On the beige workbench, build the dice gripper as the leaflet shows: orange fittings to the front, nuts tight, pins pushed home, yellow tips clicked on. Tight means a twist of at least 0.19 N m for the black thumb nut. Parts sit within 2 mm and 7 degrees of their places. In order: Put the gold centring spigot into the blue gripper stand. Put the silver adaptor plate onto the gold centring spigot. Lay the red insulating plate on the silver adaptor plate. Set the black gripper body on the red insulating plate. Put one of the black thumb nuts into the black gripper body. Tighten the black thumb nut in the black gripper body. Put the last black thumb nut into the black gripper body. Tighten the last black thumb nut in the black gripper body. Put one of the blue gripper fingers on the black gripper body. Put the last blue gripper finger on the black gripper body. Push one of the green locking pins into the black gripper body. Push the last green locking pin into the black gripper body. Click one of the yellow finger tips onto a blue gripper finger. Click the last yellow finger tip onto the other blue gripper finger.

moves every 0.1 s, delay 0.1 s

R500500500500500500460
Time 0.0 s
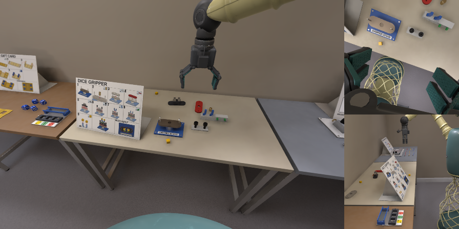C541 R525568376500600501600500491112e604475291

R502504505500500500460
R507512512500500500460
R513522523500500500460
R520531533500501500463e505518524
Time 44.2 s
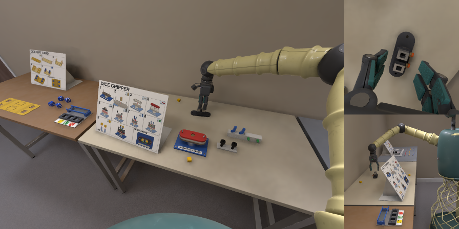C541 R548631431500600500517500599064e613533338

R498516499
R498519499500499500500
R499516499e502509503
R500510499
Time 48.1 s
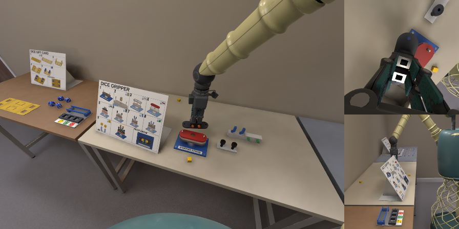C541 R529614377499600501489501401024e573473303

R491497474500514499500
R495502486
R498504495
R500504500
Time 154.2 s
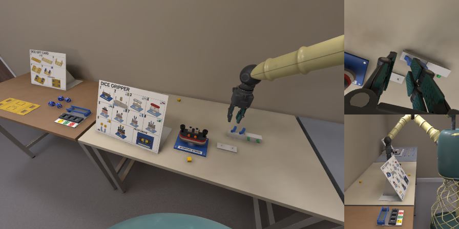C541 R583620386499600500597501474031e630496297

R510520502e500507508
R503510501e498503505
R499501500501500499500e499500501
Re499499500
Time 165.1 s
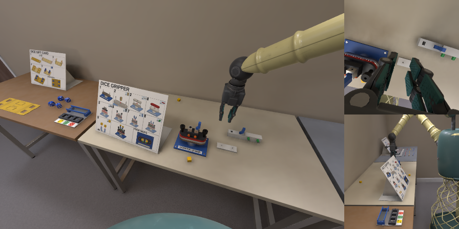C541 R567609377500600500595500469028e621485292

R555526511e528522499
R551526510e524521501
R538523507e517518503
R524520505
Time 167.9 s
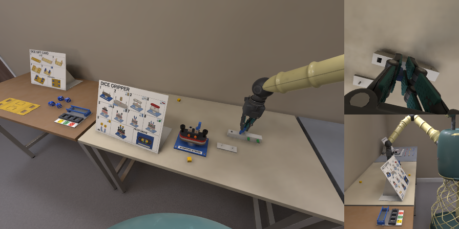C541 R598631383500600500595500470011e636501295

R491480498500497500500e497492493
R480474497500492500500e495489492
R468471493500480499500e496492493
R460471491500467499500e498496496
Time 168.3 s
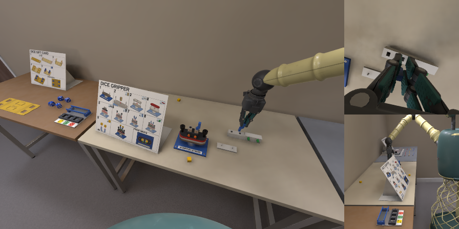C541 R592621382500600500598500479011e636497292

R460476491499459500500e501501499
R464480493499457500500e504505502
R466483493499456501500e505507504
R466482493500456501500e503506505
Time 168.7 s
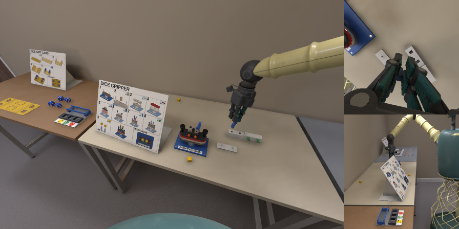C541 R575611378502600500592499539011e636497291

R465482493500456500500e501506506
R465482492500456500500e500506508
R465482493500456500500e499506508
R466482493500456501500e498505509
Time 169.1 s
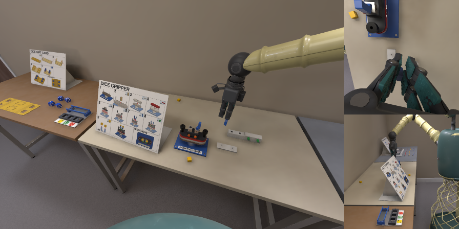C541 R560603375502600501548498588011e636499293

R466483493500456500500e497505511
R465482493500456500500e496505512
R465482493500456500500e494505512
R465482493500456501500e494505513
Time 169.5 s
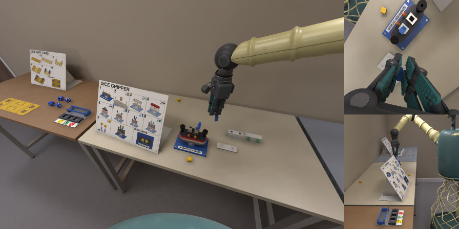C541 R545595372502600502482498598011e634501298

R465483493500456501500e493506514
R465487493500456501500e491506516
R465494493500460501500e489507518
R467502493500465501500e488509521
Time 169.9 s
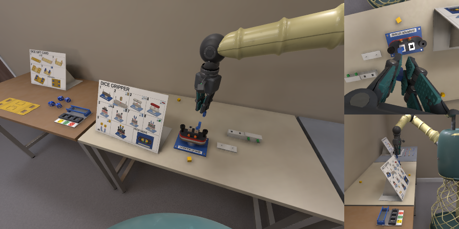C541 R530589368500600503425498567011e630503304

R473517494500471501500e490512521
R481528496500478501500e492515520
R490531498500488501500e496515516
R496526499501495500500e499511511
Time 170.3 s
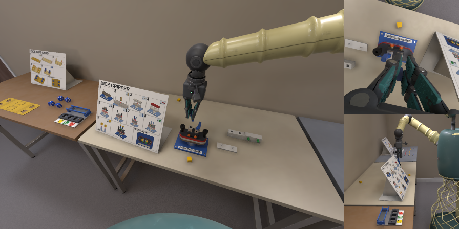C541 R519597366499600502406498533011e625507313

R499517499501498500500e500507506
R499509499e500503503
R500505500
R500503500
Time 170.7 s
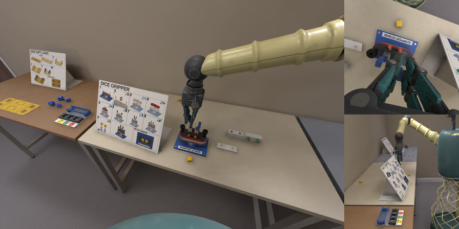C541 R519604366498600503405498530011e625511317

hold
R500500500
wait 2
R499501499
R498503498500500499500
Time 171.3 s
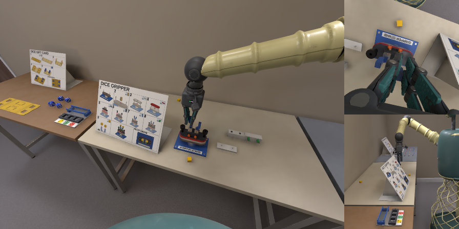C541 R519605366498600503405498530011e625511317

R498503499500500498500
R498502500
R499503500
R500504499
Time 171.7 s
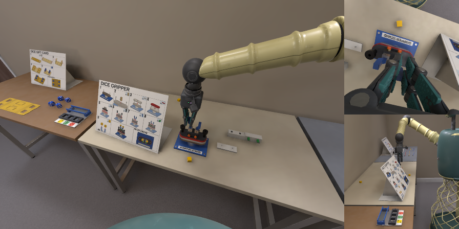C541 R518606366500600503405499530011e623510318

R500505499
R500506500
R500506500
R500505500
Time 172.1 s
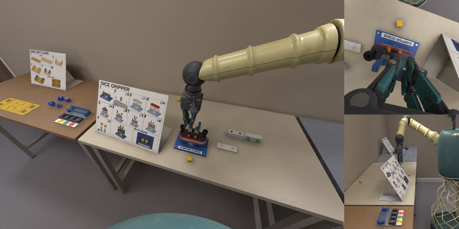C541 R519609366500600503405499530011e623511318

R500505500
R499505500
R499506500
R500504500
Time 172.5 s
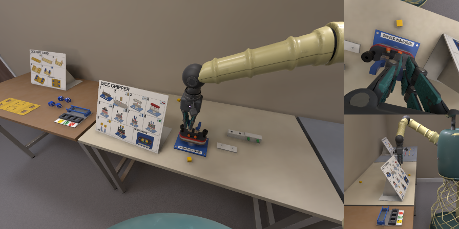C541 R518611366500600503405499530011e622512319

R500500500
hold
hold
hold
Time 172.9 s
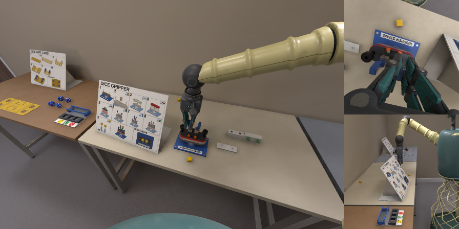C541 R518611366500600503405499530011e622512319

hold
hold
R500500499500500500517
hold
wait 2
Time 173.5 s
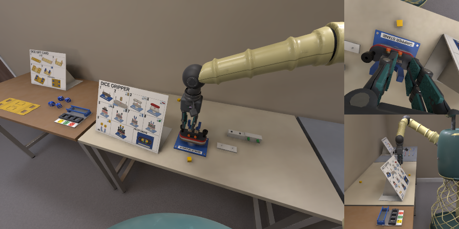C541 R519611366500600503405499530028e622512319

R499499500
R499494500
R500488500
R500486500
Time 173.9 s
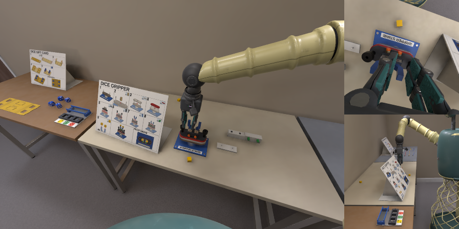C541 R518609366500600503405499530028e622511319

R500485500
R502478500
R507472500e508493487
R517475500e516498484
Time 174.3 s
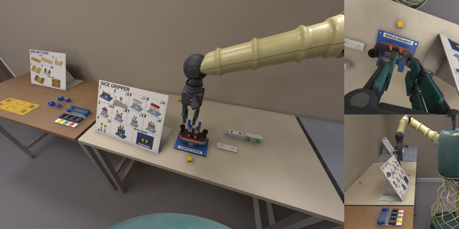C541 R519601366500600503405499530028e623508316

R527485501e523503482
R538500501e530510481
R546514500e535517480
R552523500e538523479
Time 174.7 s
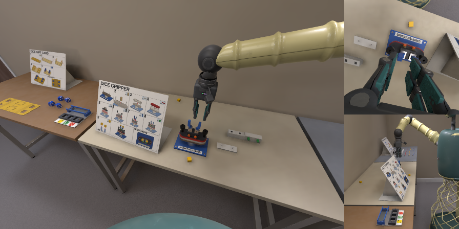C541 R533597366500600503405499530028e633510308

R555528500499501500500e538526477
R556530500e537528475
R556530500499500499500e535529474
R556529500e532528474
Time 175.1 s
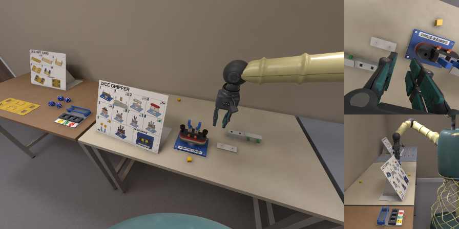C541 R557609366499600502405499531028e650521298

R555529501e530528473
R555529501499500500500e528528472
R555530500e525528472
R553530501e522527474
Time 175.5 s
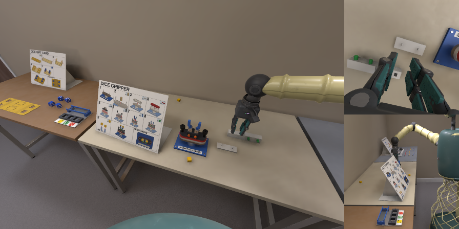C541 R582622366499600500405499531028e664534286

R548530501e518525477
R535526501e512519485
R521521500
R509511500
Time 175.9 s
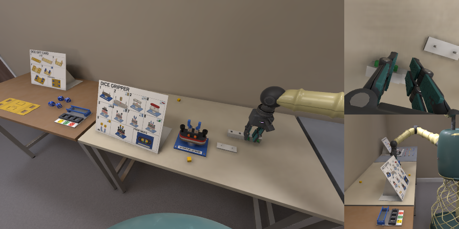C541 R600635367499600500405499531028e672545275

R502503500
hold
hold
R499505500
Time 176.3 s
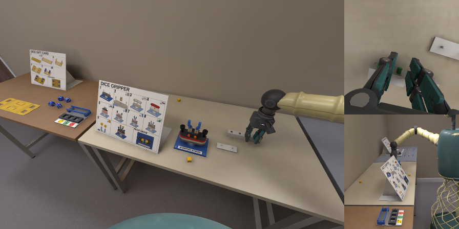C541 R602637367500600500405500531028e673546275

R499511500
R499513500
R499512500
R499507500
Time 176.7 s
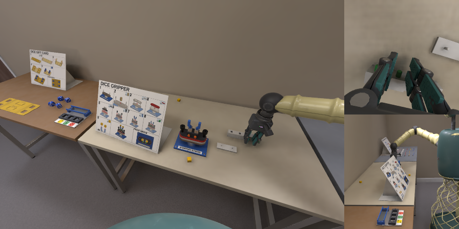C541 R602641367500600500405500531028e673547276

hold
hold
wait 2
R500500500500500500478
hold
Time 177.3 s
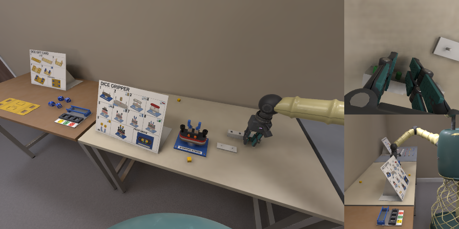C541 R602643367500600500405500531028e672547276

hold
hold
hold
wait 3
R497500493
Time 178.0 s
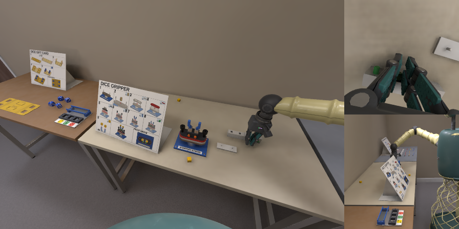C541 R602643367500600500405500531011e672547276

R494500485
R494500482e505504489
R493500481e505507490
R485498479
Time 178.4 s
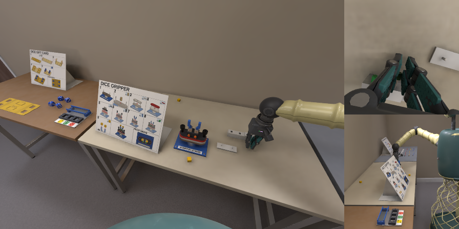C541 R600643361500600500405500531011e674548274

R476494476
R463489471
R453486468e491486512
R448485468500500499500e487482520
